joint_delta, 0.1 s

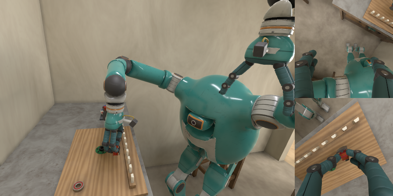R joints 128 53 -89 91 107 -83 26, 537 -86 921, 0 1 -100, 80 60 0, 16, tips 0 -15 146, 12 13 147, -12 23 147. L joints 156 86 -71 114 -39 115 -13, 301 219 1181, 0 0 -100, 0 -100 0, 126, tips 0 75 145, 12 -74 147, -12 -74 147. Torso joints 381. Base. Camera 736 333 1286, -59 -73 -34, -80 60 8

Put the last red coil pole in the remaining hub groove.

R499605494601505501534485t500509496i500485493m500501500 L496502499504498497498500 T502 B500500500
